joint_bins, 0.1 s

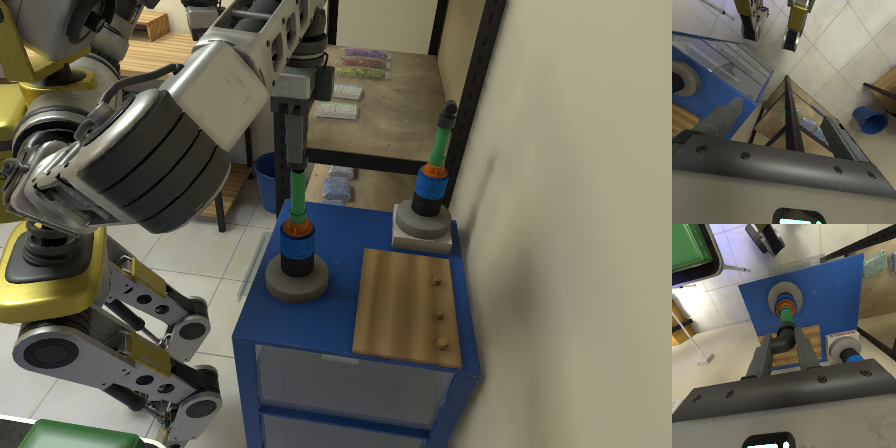R joints 138 52 -104 106 -55 105 -98, 355 -227 272, 0 1 -100, 45 89 1, 29. L joints 143 38 -98 118 -41 94 -102, 270 111 269, 0 0 -100, 0 100 0, 110. Torso joints 374. Base. Camera 208 -746 558, 30 73 -61, 94 -34 6

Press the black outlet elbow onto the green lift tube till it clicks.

126 129 128 129 126 126 128 1 128 128 128 128 128 128 128 255 128 128 128 128
